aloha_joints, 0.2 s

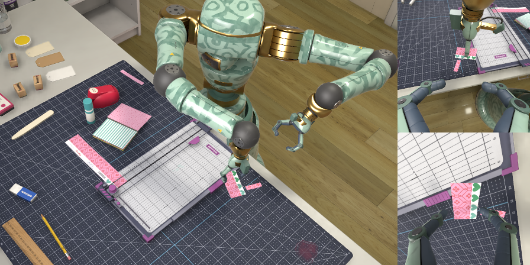R joints 108 -4 -96 62 95 -89 -61, 472 91 803, 4 -5 -100, -59 80 -6, 42, tips 0 -27 97, 0 26 97. L joints 132 84 -109 128 -75 53 -98, 399 192 889, 46 -54 -70, -77 -64 0, 42, tips 0 27 84, 0 -26 85. Torso joints 192. Camera 1195 85 1838, -63 -9 -77, -20 98 5
[2.309, 1.468, -1.901, 2.227, -1.307, 0.919, -1.709, 0.50, 0.000, 0.027, 0.084, 0.000, -0.026, 0.085, 1.880, -0.078, -1.667, 1.080, 1.664, -1.557, -1.057, 0.51, 0.000, -0.027, 0.097, 0.000, 0.026, 0.097, 0.192]

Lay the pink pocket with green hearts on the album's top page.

[2.309, 1.468, -1.901, 2.227, -1.307, 0.919, -1.709, 0.50, 0.000, 0.027, 0.084, 0.000, -0.026, 0.085, 1.864, -0.075, -1.668, 1.082, 1.657, -1.541, -1.039, 0.63, 0.000, -0.032, 0.096, 0.000, 0.032, 0.097, 0.192]
